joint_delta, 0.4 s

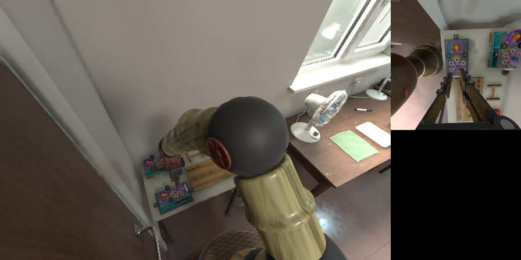R joints -27 3 34 108 0 35 103, 436 205 202, 0 0 -100, 97 23 0, 19. Torso joints 267. Camera 53 180 978, 66 -12 -74, -17 -99 0

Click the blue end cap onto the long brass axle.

R486476494519493514519541
